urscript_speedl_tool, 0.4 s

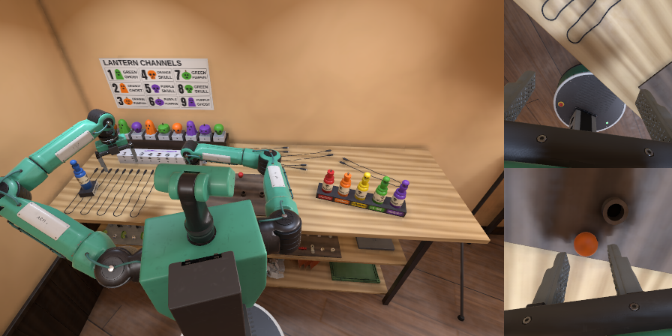R -301 947 995, 1 100 0, 31 -1 -95, 42. L -566 708 868, 1 100 0, 87 0 50, 110. Base. Camera 1010, -2 65 76, 100 2 0

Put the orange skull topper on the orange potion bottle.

speedl(in_tool([-0.002, -0.003, 0.003, -0.01, 0.00, 0.00]), a=5) # right
rq_move(157) # right
speedl(in_tool([0.000, 0.001, 0.000, 0.00, 0.00, 0.00]), a=5) # left
rq_move(0) # left
set_base([0.000, 0.000, 0.000])
